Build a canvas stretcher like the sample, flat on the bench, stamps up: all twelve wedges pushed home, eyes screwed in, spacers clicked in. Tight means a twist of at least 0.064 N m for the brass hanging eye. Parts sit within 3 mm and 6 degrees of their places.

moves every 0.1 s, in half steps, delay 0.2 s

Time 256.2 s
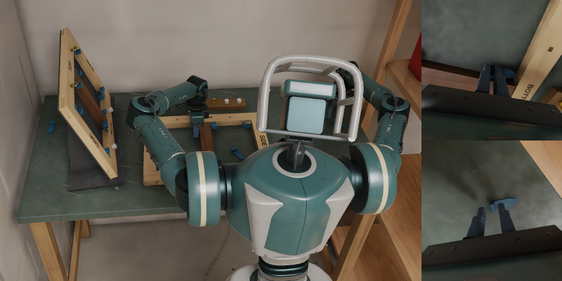C543 R629784593500600500589499454026e647718521 L499789569499600499489501599008e461714507

L500492500
L500482500
L501478504
L503482505
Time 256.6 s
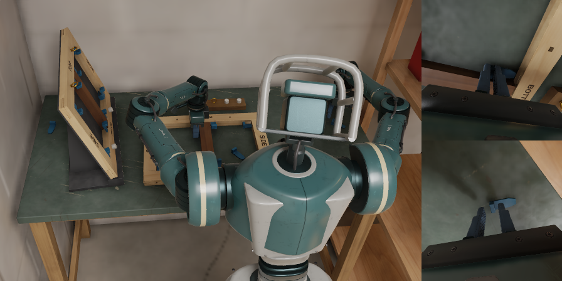C543 R629784593500600500589499454026e647718521 L499788569499600499489501599008e461714507

L501490506
L501498506
L501500506
L499500506
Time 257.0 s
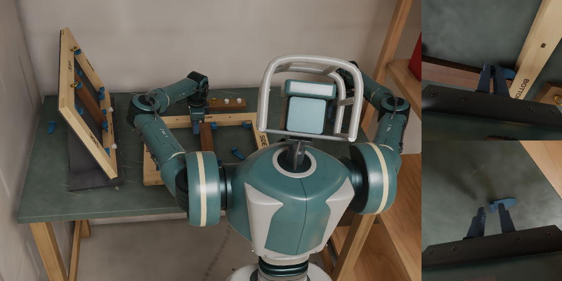C543 R629784593500600500589499454026e647718521 L500785570499600499489501599008e462712507

hold
hold
hold
R500510500500502500500 L500500510
R500520500 L499500518
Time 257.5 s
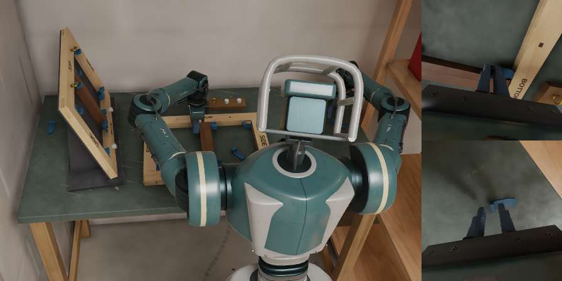C543 R629784593500600500589499454026e647718521 L500785571499600499489501599008e462712508

R500524500 L498500520
R502520500 L499500516
R500512500 L498500508
hold
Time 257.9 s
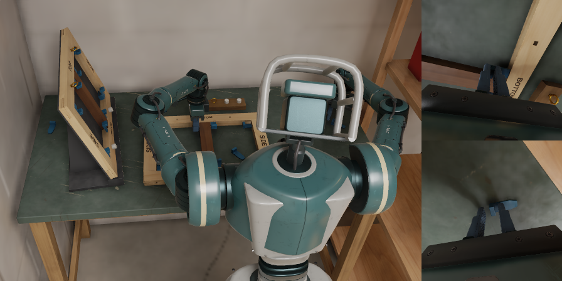C543 R629788593500600500588499453026e647720521 L499785574500600499489501599008e465713509

hold
R500502500500500500474
hold
hold
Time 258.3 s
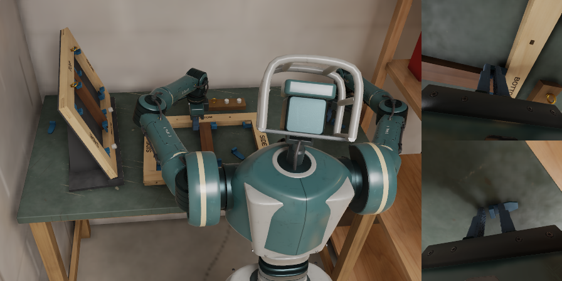C543 R629789593500600500588499453026e646720521 L499785575499600499489501599008e466713509

hold
hold
hold
R500498500 L500500502500500500510
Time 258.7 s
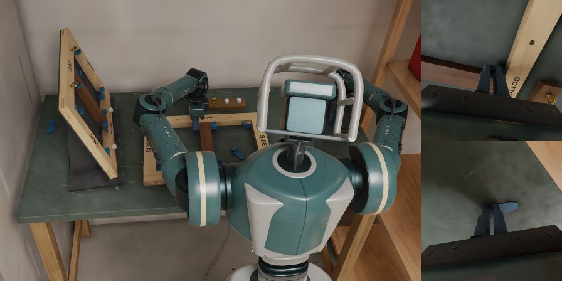C543 R629789593501600500588499453008e646720521 L499785575499600499489501599008e466713509

R500474500 L500500502500500500509
R500446500
R500434500
R500440500
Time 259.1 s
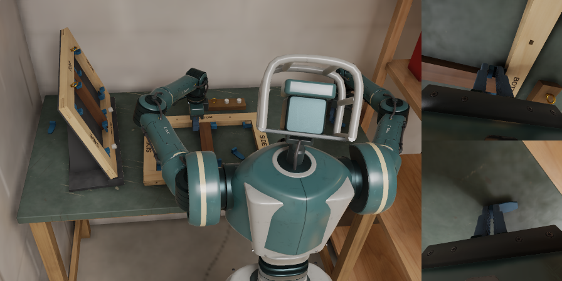C543 R629787593501600500588499453008e647719521 L499785575499600499489501599017e466713509

R500464500
R500490500
hold
R500500500 L500498500
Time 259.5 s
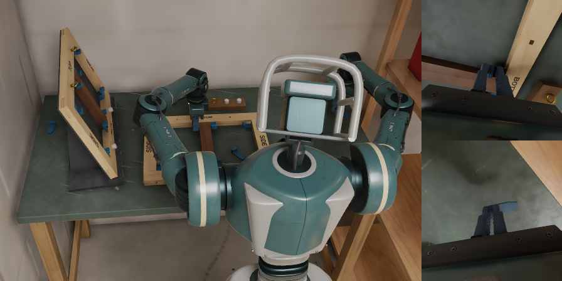C543 R629775593501600500588499453008e648714520 L499785575500600499489501599017e466713509

L500482500
L500466500
L500460500
L500464500
L500478500
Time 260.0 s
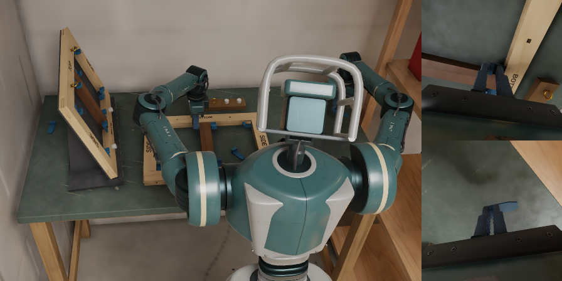C543 R629775593501600500588499453008e648714520 L499781575499600499489501599017e466712509

hold
hold
hold
hold
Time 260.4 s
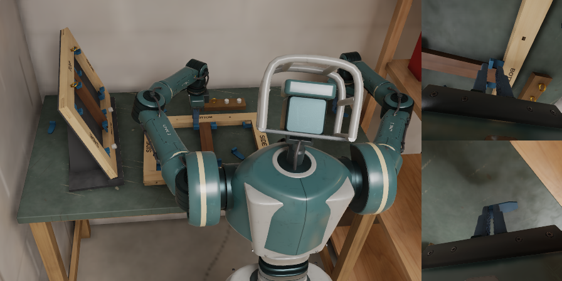C543 R629775593501600500588499453008e648714520 L499776575500600499489501599017e465709509

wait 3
B497502499
B491506497
B481512493
B472518489
B463524486
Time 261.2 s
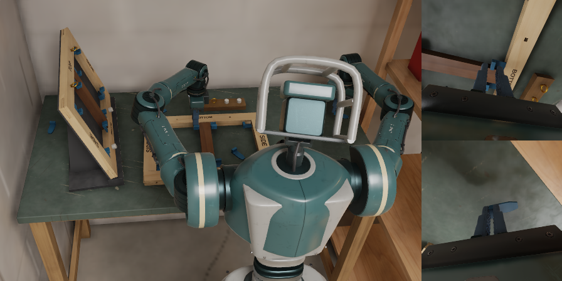C543 R629775590501600499588499452008e648714518 L499777573499600499490501599017e465709508

B456528484
B451531481
B449533480
B448535480
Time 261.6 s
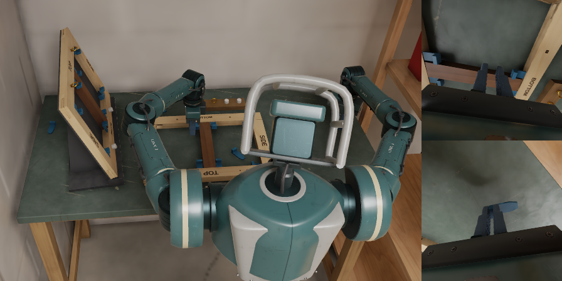C543 R627775572501600500586499449008e643714498 L496777560499600499494501600017e460709495

B448535480
B448534480
B453530482
B458527484
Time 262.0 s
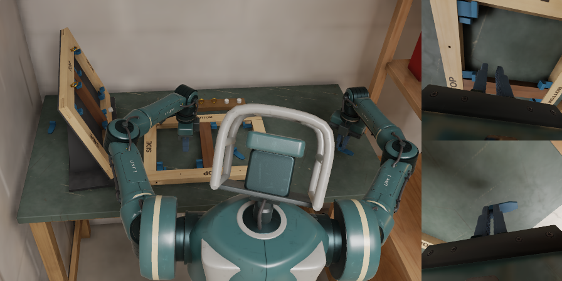C543 R622775539501600500582499443008e634714468 L491777536499600499501501600017e451709476

B466522487
R500502500 B474517490
B483511493
B492504497
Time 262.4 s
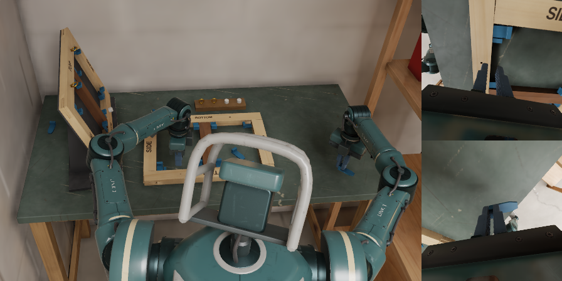C543 R617774517501600500579499439008e625714444 L486776520499600500505500600017e443709461

hold
hold
hold
hold
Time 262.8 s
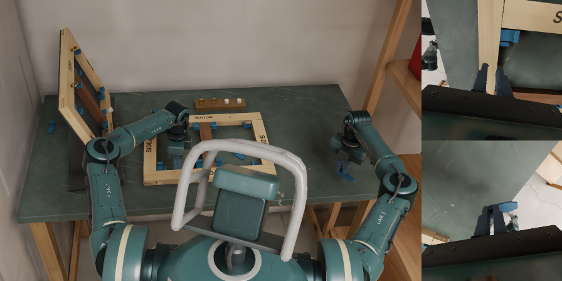C543 R617775513501600500579499438008e623714438 L486776518499600499506501600017e441709458

hold
hold
L483502484500526500509
L461502468500556500500
L444504454502580500500
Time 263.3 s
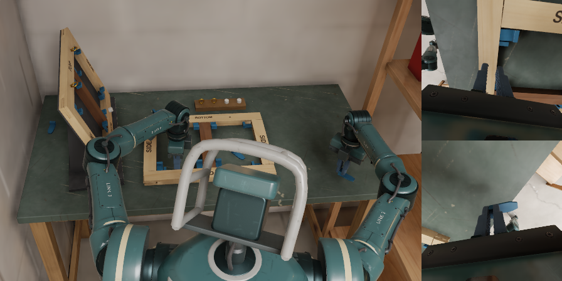C543 R617775513501600500579499438008e623714438 L485776518499600499506501600017e441709458

L433504444502600500500
L427504437500610500500
L425506436500610500500
L425506436500610500500
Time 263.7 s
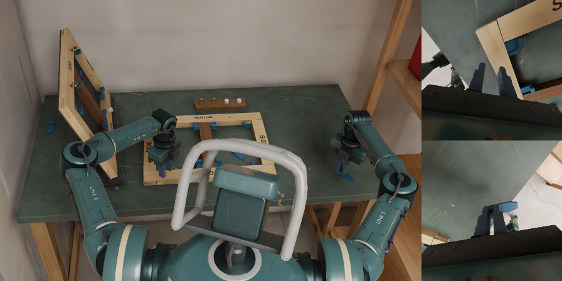C543 R616775513501600500579499438008e623714438 L474778508499600500560500580026e425709451

L427506437500610502500e429502437
L427506437500610502500e435500434
L424506438498608502500e439504429
L419504447498600502500e448504431
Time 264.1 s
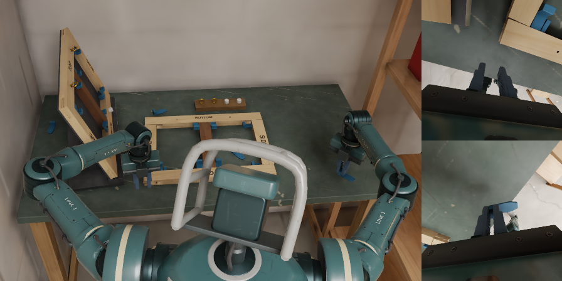C543 R616775513501600500579499438008e623714438 L457779494500600501600500509026e407710438

L417502457500588502500
L415500467500570502500
L418498480498552502500
L424498491498538502500
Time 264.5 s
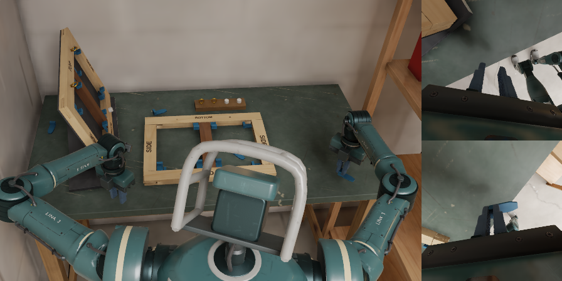C543 R617775513501600500579499438008e623714438 L439779482500600500578500438026e395711422

L429496498500526502500
L434496503500516500500
L438496506500510500500
L440496507500508500500
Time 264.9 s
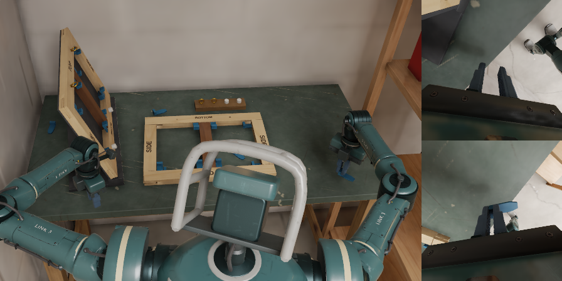C543 R617775513501600500579499438008e623714438 L424779480500600499557499418026e390713412

L440494507500508502500
L440494507500508502500
L440494507500508500500
L440496507500506500500e499494496
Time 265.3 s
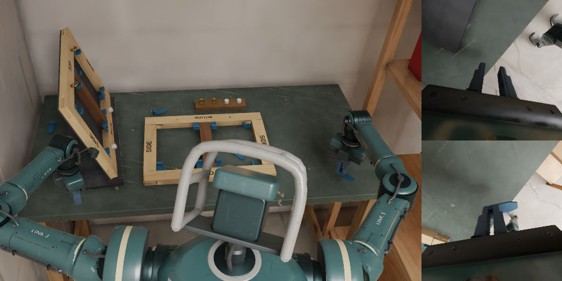C543 R617775513501600500579499438008e623714438 L410778481500600499550499413026e389713409

L439496509500506500500
L441494509500508500500
L442494507500508502500
L442494507502508502500
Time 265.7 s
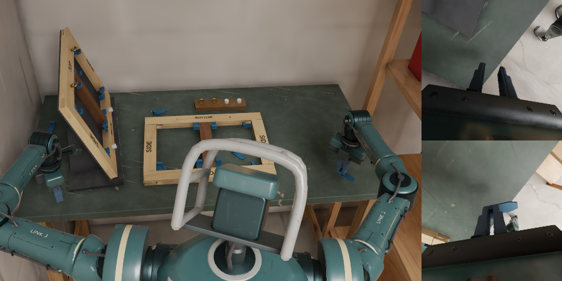C543 R616775513501600500579499438008e623714438 L395776483500600499544499410026e388713408

L442496507502508500500
L446496508500506500500
L456496506500504500500
L475498503500504502500
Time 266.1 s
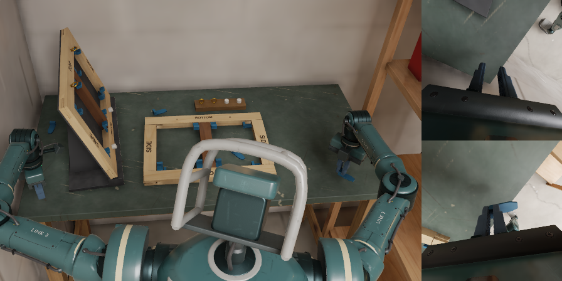C543 R616775513501600500579499438008e623714438 L382775484500600499538499408026e389713409

hold
hold
hold
B503500500
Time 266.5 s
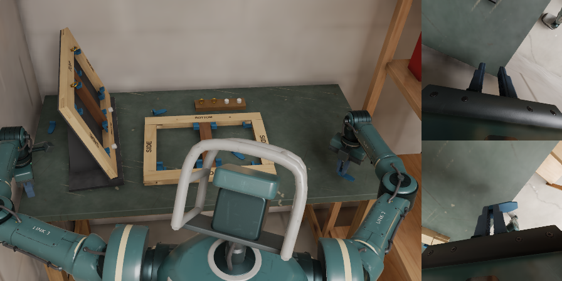C543 R617775513501600500579499438008e623714438 L376775485500600499536499407026e390713411

B511502500
L500500502 B522505499
B534508498
B544510498
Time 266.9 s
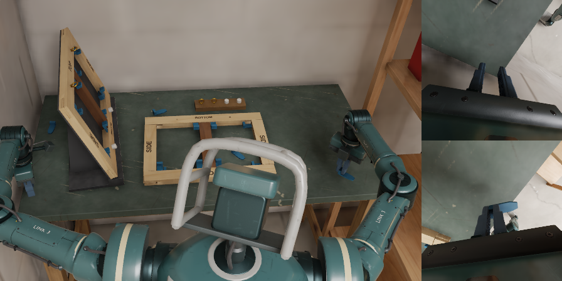C543 R616774515501600500579500438008e623714440 L376774487499600499536500407026e389713413

B552512498
B558513498
B560514497
B562515497
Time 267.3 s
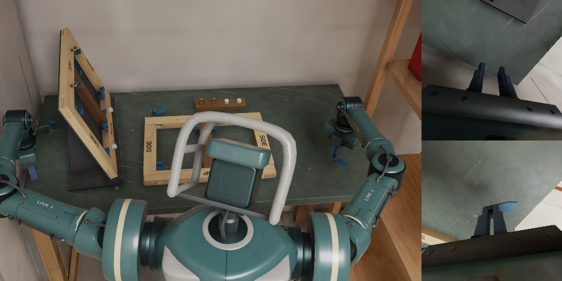C543 R615775530501600500578499438008e620714458 L374774503499600499535500407026e387713433

B561514497
B559513498
B552512498
B545511498
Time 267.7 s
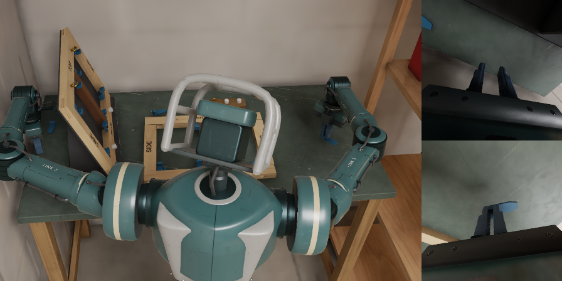C543 R611775560501600500578499437008e616714485 L370775536499600499535499406026e383713462

B536508498
B526506499
B515504499
hold
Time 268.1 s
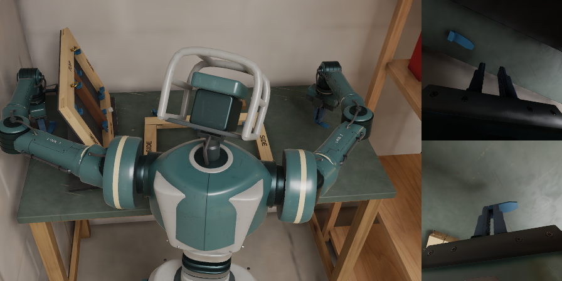C543 R609775580501600499577499437008e614714505 L368775558499600499534499406026e380713483

hold
hold
hold
hold
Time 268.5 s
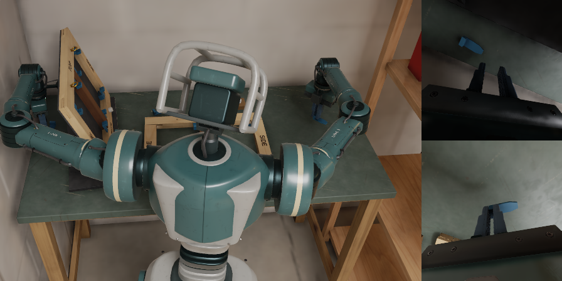C543 R608775584501600500577499437008e613714509 L367775561499600499534499406026e379713487

hold
hold
L500508518508510502500
L500518543515522505500
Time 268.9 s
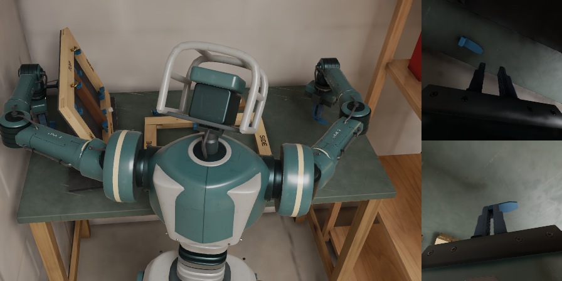C543 R608775584501600500577499437008e613714509 L367775561499600499534499406026e379713487

L499526565522534504500
L499530577527542505500
L499526567526536503500
L501518549518526501500
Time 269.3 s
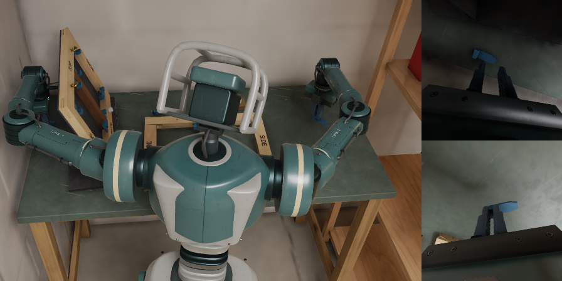C543 R608775584501600500577499437008e613714509 L367779572498599512515512402026e381714490

L501510525510514500500
L500502508
L498500500502500500500
hold
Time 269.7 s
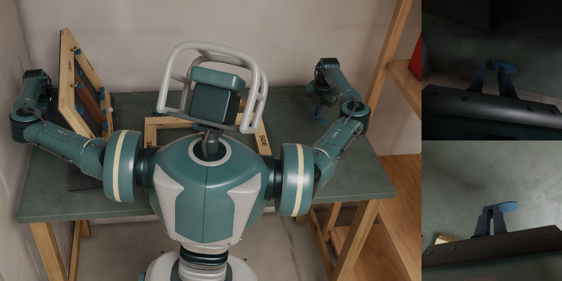C543 R608775584501600500577499437008e613714509 L368783581500597523498523403026e383716495

hold
L500512500
L500522500
L500524502
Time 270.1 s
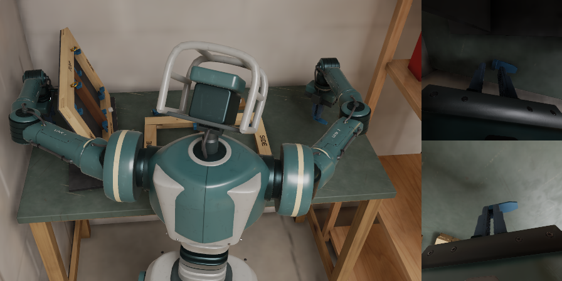C543 R608775584501600500577499437008e613714509 L367783581500597524498524403026e383716494

L500522498498500500500
L500514488494500501500
L500508480488500500500
L499506471484500501500
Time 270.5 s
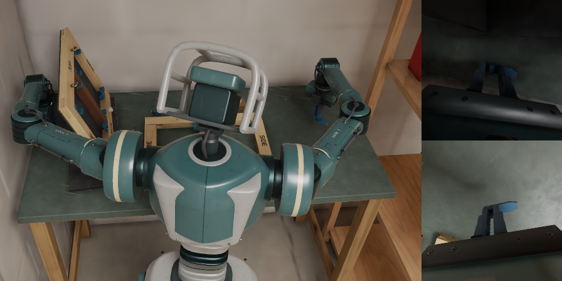C543 R608775584501600500577499437008e613714509 L367788580500597523498523403026e383718496

L500506469484500501500
L498506467484500501500
L498506467484500499500
L500506469484500499500
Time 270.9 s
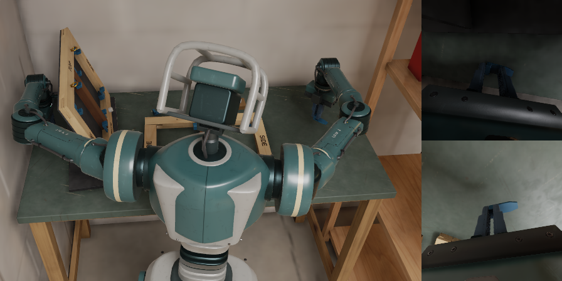C543 R608775584501600500577499437008e613714509 L367789574500599512498512401026e383717496

L499506471484500501500
L500496482490500500500
L499486494496500499500
L500488498
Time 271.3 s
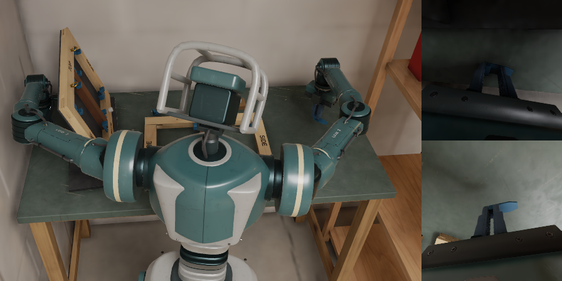C543 R608775584501600500577499437008e613714509 L367789568500600500498500400026e383717496

hold
hold
hold
L504508509
L507516516500500500474
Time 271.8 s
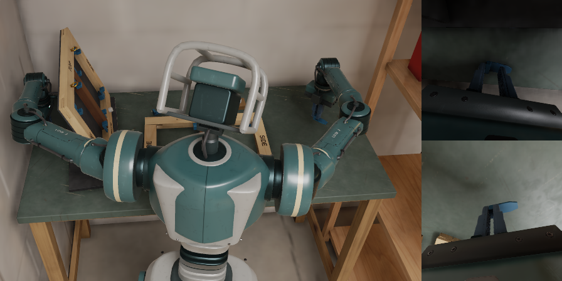C543 R608775584501600500577499437008e613714509 L367787567500600499498499400026e383717495

L506514511
hold
hold
hold
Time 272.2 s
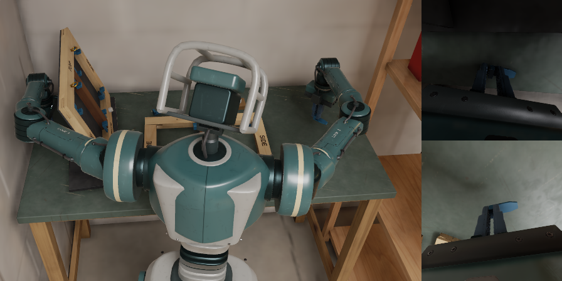C543 R608775584501600500577499437008e613714509 L368789570500600499498499400015e385717498

hold
L500500500
L498486498500498500500
L499468494500492500500
L498448479500472500500
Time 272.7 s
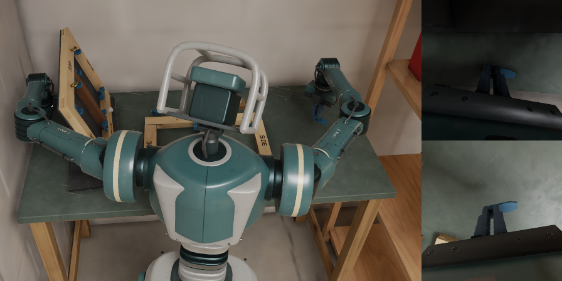C543 R608775584501600500577499437008e613714509 L368789569500600499498499400008e384717498

L494440466500452500500
L494450466500454500500
L497466475500466500500
L498484487500482500500
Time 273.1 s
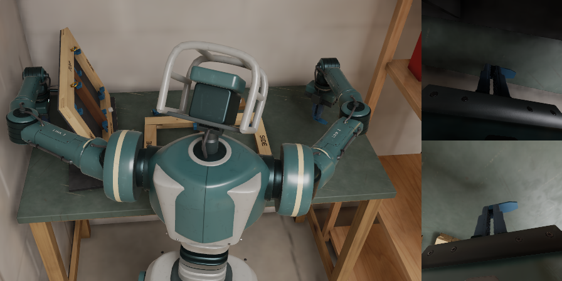C543 R608775584501600500577499437008e613714509 L368779565500600499519499402008e381714492

L501496496
hold
hold
B499500500
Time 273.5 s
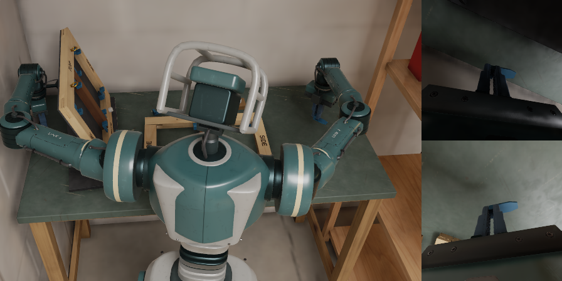C543 R608775584501600500577499437008e613714509 L367774562500600499535500406008e379714487

B494498500
B484496501
B472494502
B461491502
L498498498500500500500 B452489502
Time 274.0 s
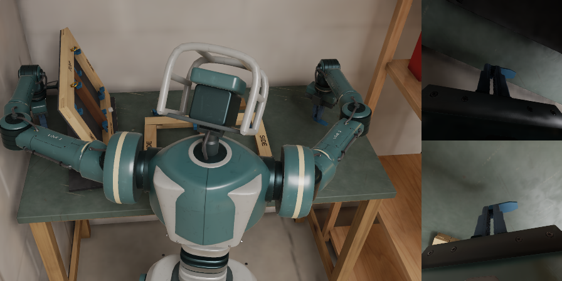C543 R609775581501600499577499437008e614714506 L368775559500600499534499406008e380714484

B446487503
B441486504
B439486504
B438486503
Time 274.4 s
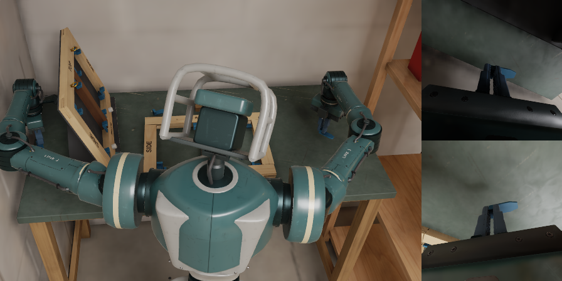C543 R610775564501600500578499437008e616714486 L369775541500600499535499406008e382714463

B440486503
B444487503
B451488503
B458490502
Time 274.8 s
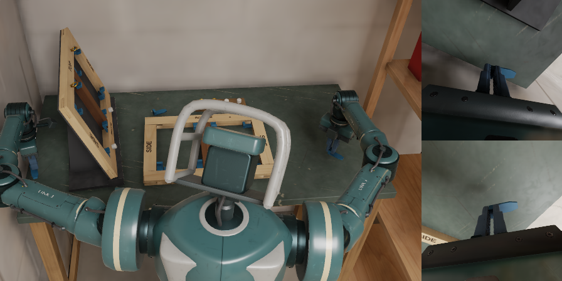C543 R613775535501600500579499438008e620714459 L373775508500600499536499407008e386714434

B468492502
B479495501
B490498501
hold
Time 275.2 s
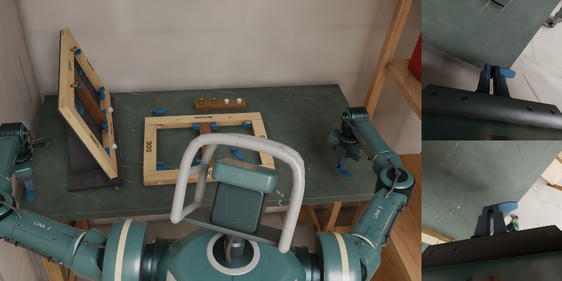C543 R616775516501600500579500439008e623714441 L375774487500600499537500407008e389714414

hold
hold
hold
hold
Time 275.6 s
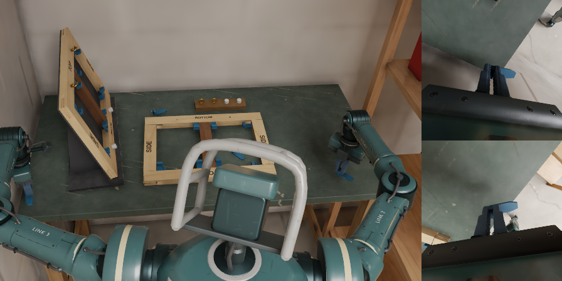C543 R616775514501600500579499439008e623714439 L375775485500600499537499407008e389714411

hold
R473500493500484500500 L520504502500514500500
R444500483500468500500 L540506502500528500500
R417498476500454500500 L553508502500536500500
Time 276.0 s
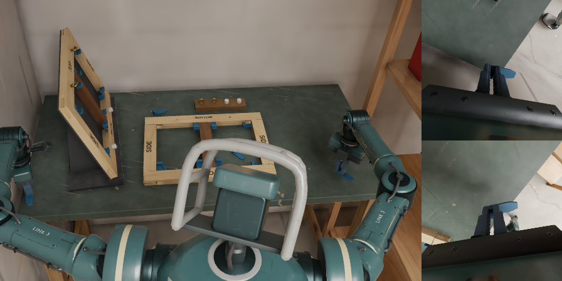C543 R616775514501600500579499439008e623714439 L375775485500600499537499407008e390714411

R400500470500442500500 L556510503500538500500
R392500469500438500500 L558510503500540500500
R390500468500438502500 L561510502500542500500
R390498468500438502500 L561508502500540498500
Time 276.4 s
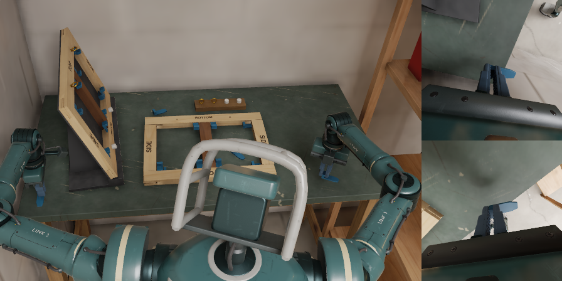C543 R599775508501600500595499469008e624713437 L386776485499600499512499401008e389714410

R390500468498438500500 L560508504500540498500
R390500468498438500500 L560510504500540500500
R390500468500436500500 L560512504500542500500
R392500467500438500500e454494526 L560510504500540500500
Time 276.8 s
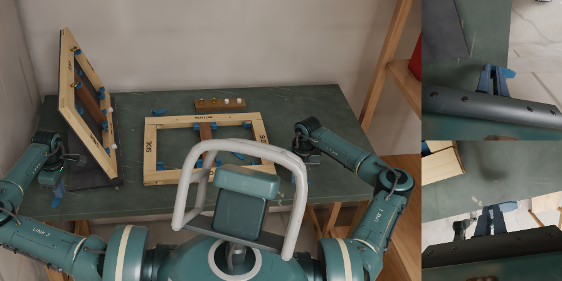C543 R578775502501600500599499510008e620713441 L398778486500600499485499401008e390714411

R390500466500438502500e448494527 L561510502500540500500
R390500468500438502500 L561510502500540500500e510498520
R390502468500438500500 L558510503500540498500e512496523
R390500468500438500500 L560510504500542498500e513498525
